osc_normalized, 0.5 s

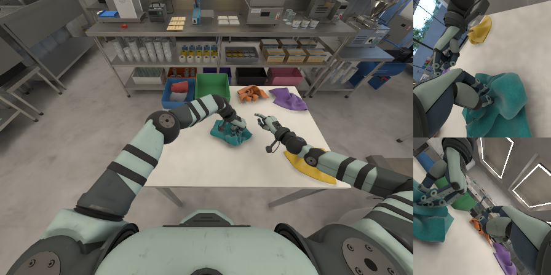R 566 -271 872, 58 23 -78, 73 27 62, 0, tips 27 65 79, 24 92 102, 4 34 54, -9 32 50. L 539 -158 833, -1 0 -100, 1 100 0, 4, tips 12 -24 105, 18 -41 105, 3 -40 106, -10 -39 102. Base. Head 0 56. Camera 125 -3 1411, 56 0 -83, 0 -100 0

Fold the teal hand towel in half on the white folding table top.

[0.000, 0.000, 0.000, 0.000, 0.000, 0.000, 1.00, 0.000, 0.000, 0.000, 0.000, 0.000, 0.000, 0.000, 0.000, 0.000, 0.000, 0.000, 0.000, -0.010, 0.006, -0.017, 0.013, -0.001, -0.001, -0.63, -0.017, 0.319, 0.067, 0.005, -0.350, 0.025, -0.001, -0.305, 0.004, 0.012, -0.233, -0.012, 0.000, 0.000, 0.000, 0.000, 0.000]
